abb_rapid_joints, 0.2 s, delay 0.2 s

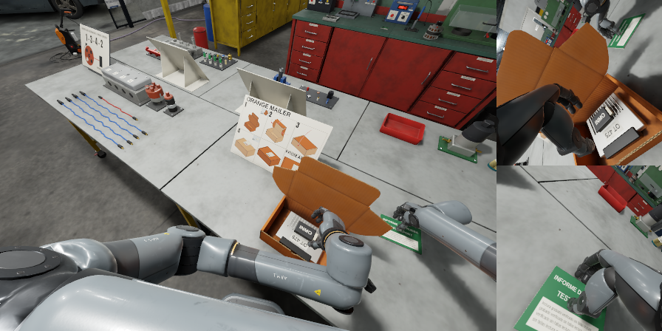R joints 25 63 -59 66 60 -31 39, 536 -520 23, -20 9 -98, 92 -32 -22, 41, tips 17 18 123, 26 77 125, 6 76 125, -15 75 121. L joints 30 0 -82 96 -13 -98 57, 367 -155 176, 14 32 -94, -91 41 0, 63, tips 16 -7 124, 27 -86 124, 6 -86 125, -16 -86 121. Torso joints 877. Base. Camera 125 14 765, 61 12 -78, 19 -98 0
T_ROB_R: MoveAbsJ [25.4,62.8,-59.2,66.0,60.0,-30.9,39.5], vmax, fine, tool0;
T_ROB_R: g_MoveTo 41.1;
T_ROB_R: Set_thumb [16.8,18.5,123.5];
T_ROB_R: Set_index [26.2,76.7,124.9];
T_ROB_R: Set_middle [5.6,75.5,125.0];
T_ROB_R: Set_ring [-15.1,75.2,120.8];
T_ROB_L: MoveAbsJ [29.9,0.2,-82.2,96.2,-12.9,-98.3,57.4], vmax, fine, tool0;
T_ROB_L: g_MoveTo 62.8;
T_ROB_L: Set_thumb [16.4,-7.0,123.7];
T_ROB_L: Set_index [27.2,-86.3,124.5];
T_ROB_L: Set_middle [5.6,-86.2,125.0];
T_ROB_L: Set_ring [-16.1,-85.9,121.2];
Set_torso [876.7];
Set_base [0.0,0.0,0.0];

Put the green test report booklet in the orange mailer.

T_ROB_R: MoveAbsJ [14.6,70.0,-55.7,81.5,46.3,-30.4,55.0], vmax, fine, tool0;
T_ROB_R: g_MoveTo 40.3;
T_ROB_R: Set_thumb [16.8,18.4,123.5];
T_ROB_R: Set_index [26.2,74.7,124.9];
T_ROB_R: Set_middle [5.6,75.4,125.0];
T_ROB_R: Set_ring [-15.5,75.0,120.7];
T_ROB_L: g_MoveTo 63.1;
T_ROB_L: Set_thumb [16.5,-7.1,123.7];
T_ROB_L: Set_index [27.6,-86.1,124.5];
T_ROB_L: Set_middle [5.6,-86.3,125.0];
T_ROB_L: Set_ring [-16.2,-85.7,121.2];
